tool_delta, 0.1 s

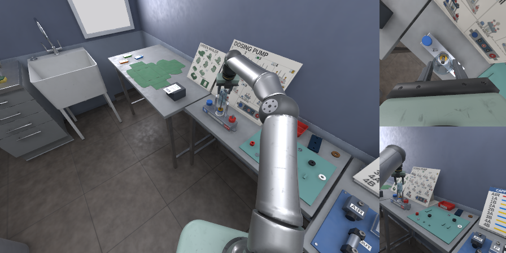R 197 517 742, 2 96 27, 100 -1 -4, 49. Base. Camera 729, 0 74 67, 100 0 0

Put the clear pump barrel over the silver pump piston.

R494500522500500500495 B500500500
